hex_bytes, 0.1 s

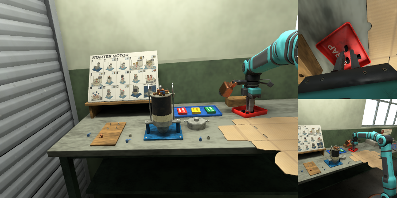R 519 356 906, 0 100 0, -7 0 -100, 18. Camera 385, -2 28 96, 100 8 0

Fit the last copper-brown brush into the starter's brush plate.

7FC7FE7E4800800800D6C
